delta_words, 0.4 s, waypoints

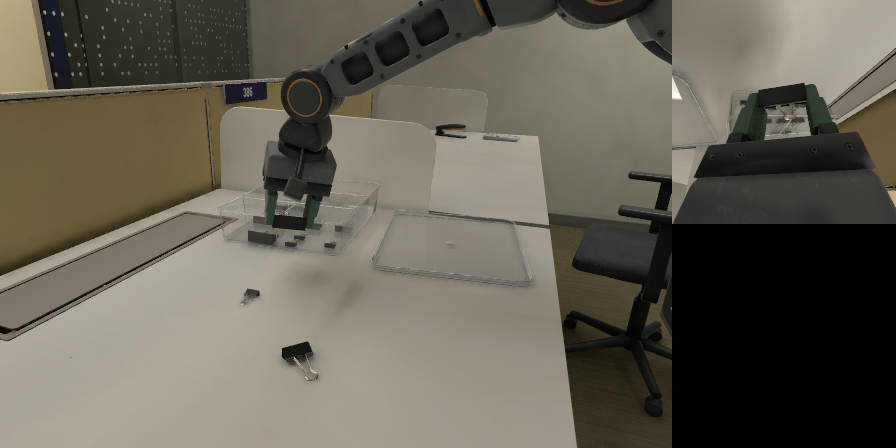R -69 217 665, -22 96 20, -96 -17 -22, 49. Camera 312, 0 33 94, 100 -1 0

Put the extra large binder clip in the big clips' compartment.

R left 29 up 21 away 70 tipaway 9 ccw 27 tipleft 6 close 10
